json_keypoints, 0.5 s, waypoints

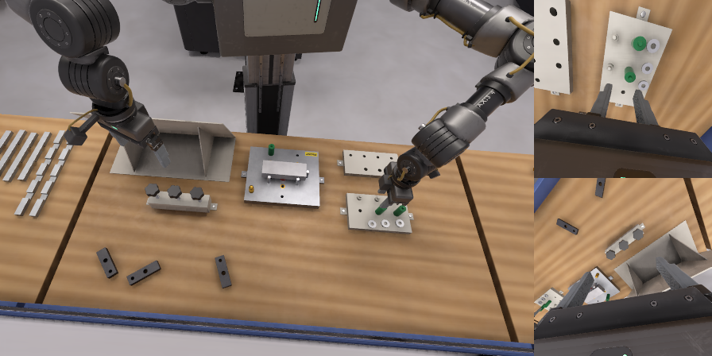R 430 -360 333, 0 0 -100, -56 -83 0, 110. L 507 276 105, 0 0 -100, 98 -18 0, 38. Base. Camera 811 -139 857, -47 8 -88, 11 99 3
{"right": {"points": [430.2, -359.9, 453.5, 467.2, -306.1, 333.7, 393.8, -413.4, 333.3]}, "left": {"points": [507.3, 276.4, 225.1, 535.5, 270.7, 105.0, 478.3, 281.4, 105.2]}, "base": [0.0, 0.0, 0.000]}

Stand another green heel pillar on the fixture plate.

{"right": {"points": [430.2, -360.4, 453.0, 467.1, -306.6, 333.2, 393.8, -413.9, 332.9]}, "left": {"points": [519.9, 291.2, 216.2, 548.6, 285.6, 96.2, 491.4, 296.3, 96.1]}}
